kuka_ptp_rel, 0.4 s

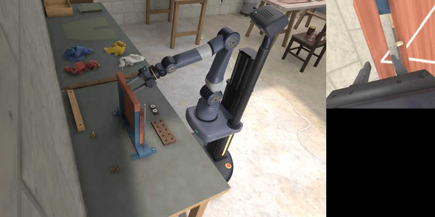R joints 4 3 101 -8 15 96, 560 -46 1101, 87 -10 -48, -48 0 -88, 55. Torso joints 400. Base. Camera 841 846 1789, -35 -66 -67, -91 41 7

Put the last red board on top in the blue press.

PTP_REL {A1 -0.48, A2 9.55, A3 -24.18, A4 4.26, A5 39.29, A6 -5.53}
